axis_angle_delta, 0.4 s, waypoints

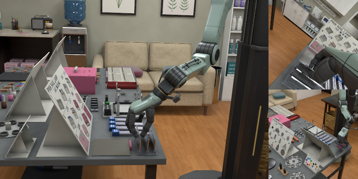R 533 440 66, 5 0 -100, 100 1 5, 9, tips 20 42 148, 31 70 150, 8 70 150, -13 48 80. Base. Camera 677 1608 577, -10 -96 -27, -100 9 4

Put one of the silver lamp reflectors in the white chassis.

position: 0.0 0.0 0.1; gripper: 0.0; thumb: 0.0 0.5 0.0; index: 0.0 -0.5 0.0; middle: 0.0 -0.5 0.0; ring: 0.0 0.0 0.0
base: 0.0 0.0 0.0
